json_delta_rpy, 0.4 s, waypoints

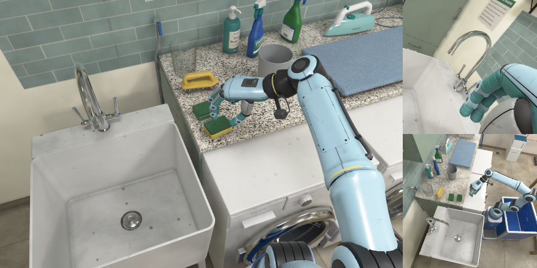R 620 6 591, 23 19 -95, 72 62 30, 37, tips 18 28 148, 28 81 149, 8 83 149, -12 48 79, -25 47 71. Camera 122 359 1223, 57 -31 -76, -50 -87 -1

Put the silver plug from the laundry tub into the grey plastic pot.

{"arm": {"position": {"x": 22.9, "y": 68.5, "z": -85.3}, "rotation": {"roll": 6.6, "pitch": -7.0, "yaw": 16.8}, "grip": 0.25, "thumb": {"thumb_x": 0.0, "thumb_y": 2.4, "thumb_z": -0.2}, "index": {"index_x": 0.0, "index_y": -0.2, "index_z": -0.3}, "middle": {"middle_x": -0.9, "middle_y": -2.1, "middle_z": -0.2}, "ring": {"ring_x": 0.0, "ring_y": -1.0, "ring_z": 0.0}, "little": {"little_x": 0.0, "little_y": 0.0, "little_z": -1.0}}}
